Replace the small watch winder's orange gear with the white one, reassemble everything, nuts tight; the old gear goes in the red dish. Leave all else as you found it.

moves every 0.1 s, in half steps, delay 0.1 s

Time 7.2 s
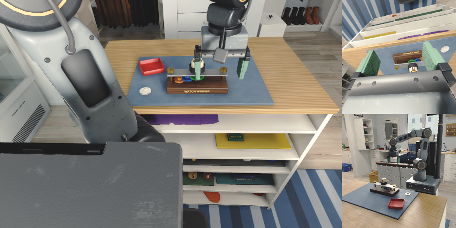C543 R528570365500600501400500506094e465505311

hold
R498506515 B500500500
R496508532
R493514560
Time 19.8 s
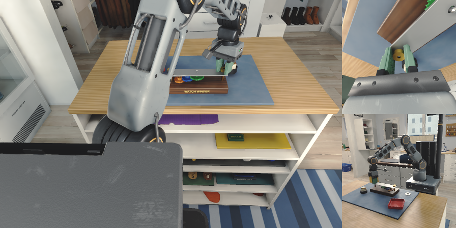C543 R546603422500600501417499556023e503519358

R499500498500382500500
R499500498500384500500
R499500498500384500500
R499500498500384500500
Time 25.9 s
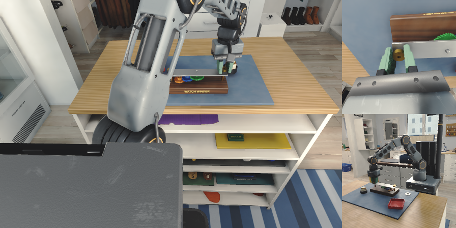C543 R546602422500600501402500481023e503519358

R500502500501378502500
R500502500500378500500
R500502500500378500500
R500502500500378500500
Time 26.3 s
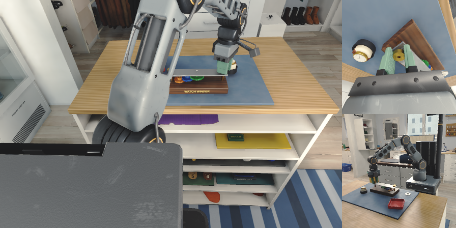C543 R546602422500600501453501412023e503519358

R500502500500378500500
R500502500500378500500
R500502500500386500511
R500502500500426500500
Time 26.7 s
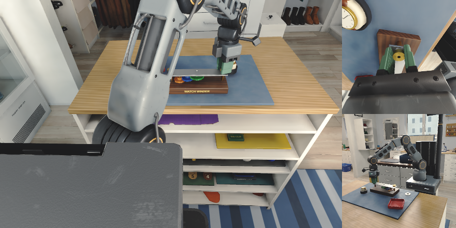C543 R546602422500600501540501408023e503519358

hold
R500502500500496500500
hold
hold
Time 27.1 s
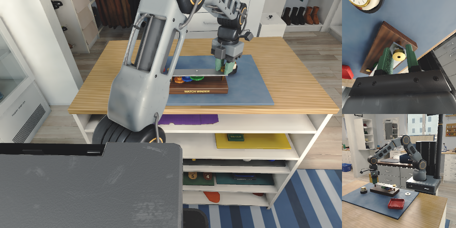C543 R546602422500600501567500426034e503519358

hold
hold
R500504500500550500500
R500504500500600500500
R499502498500620500500
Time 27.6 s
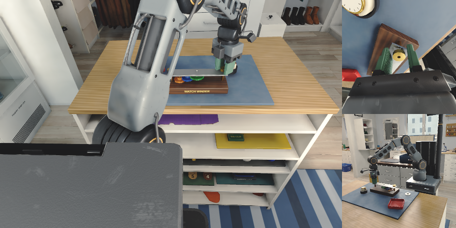C543 R546602422500600501547501412034e503519358

R499502498500620500500
R500502500500622500500
R501502502500622500500
R500502500500622500500
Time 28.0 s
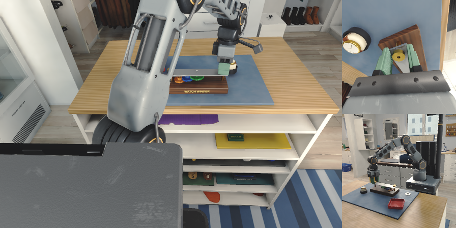C543 R546602422500600501461501408034e503519358

R500502500500622500500
R500502500500622500500
R500502500500622500500
R500502500500622500500
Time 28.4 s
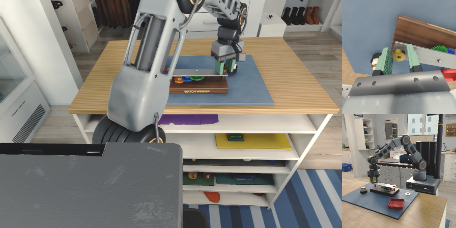C543 R546602422500600501404500473034e503519358

R500502500500622500500
R500502500500622500500
R500502500500622500500
R500502500500622500500
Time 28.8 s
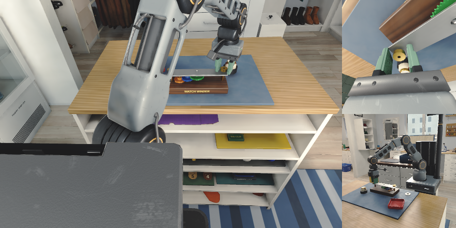C543 R546602422500600501419500558034e503519358

R500502500500622500500
R500502500500622500500
R500502500500622500500
R500504500500622500500
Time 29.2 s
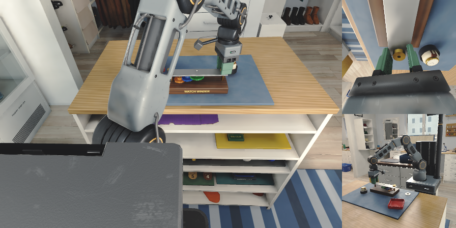C543 R546602422500600501495499600034e503519358

R500504500500622500500
R500502500500622500500
R500502500500614500480
R500502500500572500500
